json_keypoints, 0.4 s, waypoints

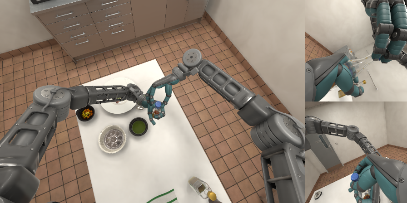R 409 25 445, -80 -1 -60, -3 100 2, 26, tips 17 31 124, 22 65 125, 5 80 126, -13 81 122. L 365 3 350, -89 -44 7, -44 90 7, 1, tips 14 -13 124, 20 -29 98, 6 -30 89, -9 -30 87. Base. Head 11 69. Camera 215 11 980, 35 7 -93, 20 -98 0
{"right": {"points": [504.8, 26.4, 517.6, 409.9, 1.7, 444.6, 408.4, 48.0, 445.6], "thumb": [17.0, 31.0, 124.0], "index": [21.7, 64.8, 125.0], "middle": [5.3, 79.9, 125.7], "ring": [-12.7, 81.5, 122.0]}, "left": {"points": [471.9, 55.8, 341.2, 360.1, 12.0, 350.5, 369.2, -6.6, 349.0], "thumb": [14.3, -13.4, 124.1], "index": [20.2, -28.7, 97.6], "middle": [5.7, -29.6, 89.0], "ring": [-8.9, -30.4, 86.5]}, "base": [0.0, 0.0, 0.000], "head": [0.200, 1.202]}

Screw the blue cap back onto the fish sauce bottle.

{"right": {"points": [504.7, 26.4, 515.6, 409.6, 9.4, 442.7, 408.6, 40.3, 443.4], "thumb": [21.2, 56.4, 114.0], "index": [20.1, 41.5, 115.3], "middle": [5.3, 80.1, 125.8], "ring": [-12.8, 81.6, 122.0]}, "left": {"points": [472.0, 55.7, 340.3, 360.4, 11.6, 349.9, 369.2, -6.4, 348.4], "thumb": [13.2, -16.4, 124.5], "index": [20.2, -24.6, 93.7], "middle": [6.3, -28.0, 84.6], "ring": [-8.4, -29.6, 81.5]}, "base": [-0.1, 0.1, 0.000], "head": [0.196, 1.197]}
